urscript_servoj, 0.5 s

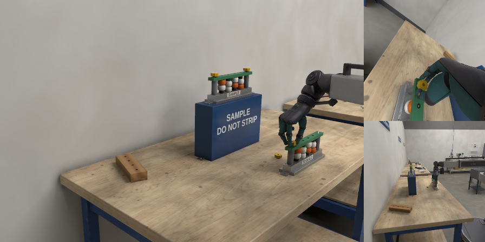R joints 17 88 161 37 -92 -97, 666 -80 119, 0 0 -100, 18 98 0, 23, tips 15 28 122, 24 66 123, 6 67 123, -8 31 77, -18 32 69. Torso joints 697. Base. Camera -78 921 526, 79 -55 -27, -58 -82 0
servoj([0.3047, 1.5279, 0.161, 0.6381, -1.6111, -1.6948])
rq_move(191)
set_thumb([0.015, 0.028, 0.122])
set_index([0.024, 0.066, 0.123])
set_middle([0.006, 0.067, 0.123])
set_ring([-0.008, 0.031, 0.077])
set_little([-0.018, 0.032, 0.069])
set_torso([0.697])
set_base([0.000, 0.000, 0.0000])

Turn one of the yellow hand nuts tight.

servoj([0.2635, 1.5215, 0.065, 0.4744, -1.0676, -0.8795])
rq_move(235)
set_thumb([0.018, 0.049, 0.114])
set_index([0.022, 0.054, 0.120])
set_middle([0.006, 0.057, 0.119])
set_ring([-0.008, 0.029, 0.070])
set_little([-0.016, 0.030, 0.061])
set_base([0.000, 0.000, 0.0002])
